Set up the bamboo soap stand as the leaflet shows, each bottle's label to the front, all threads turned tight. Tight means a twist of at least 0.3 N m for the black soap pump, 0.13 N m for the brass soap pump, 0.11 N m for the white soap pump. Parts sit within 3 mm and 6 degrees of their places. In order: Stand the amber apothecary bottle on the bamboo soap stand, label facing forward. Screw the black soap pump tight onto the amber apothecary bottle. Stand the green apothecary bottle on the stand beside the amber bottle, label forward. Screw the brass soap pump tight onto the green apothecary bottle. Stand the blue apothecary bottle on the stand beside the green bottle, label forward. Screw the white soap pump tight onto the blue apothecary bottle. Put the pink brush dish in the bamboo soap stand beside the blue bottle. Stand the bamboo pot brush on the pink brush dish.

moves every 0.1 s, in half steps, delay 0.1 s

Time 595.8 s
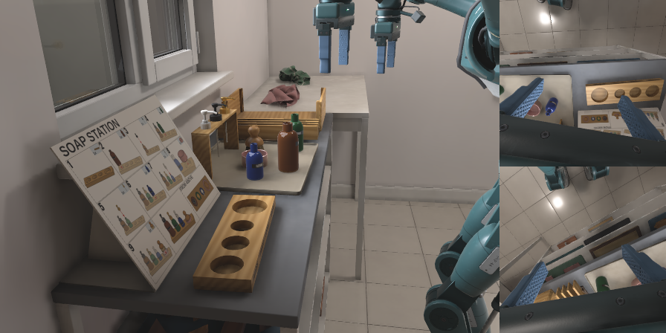C520 R594550575501600500452501412110e634497639 L541535494499600500453500412110e587485434

hold
R500494500 L500494500
R500480500e500482500 L500480500e500482500
R500464500e500464500 L500464500e500464500
R500456500e500456500 L500456500e500456500
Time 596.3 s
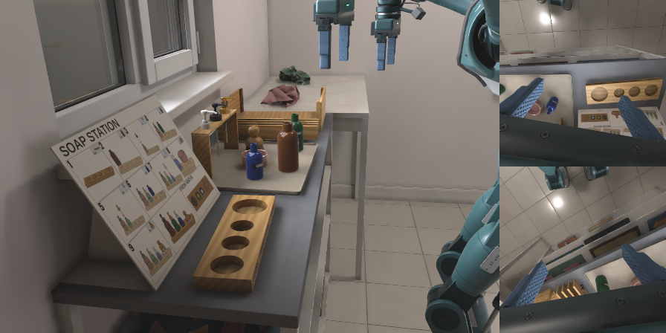C520 R594546575501600500452501412110e634493639 L541530494499600500453500412110e587480434

R500458500e500458500 L500458500e500458500
R500464500e500462500 L500464500e500462500
R500478500e499474501 L500478500e499472499
hold
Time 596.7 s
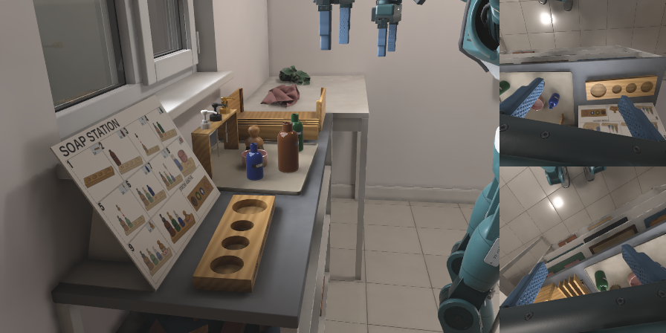C520 R594538575501600500452501412110e634484639 L541522494499600500453500412110e587472434

hold
hold
hold
hold
B501501502
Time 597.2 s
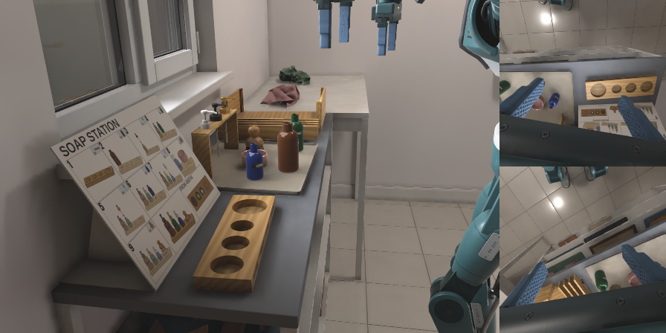C520 R594538575501600500452501412110e634485639 L541522494499600500453500412110e587472434

B503504507
B506509515
B509513523
B512517531
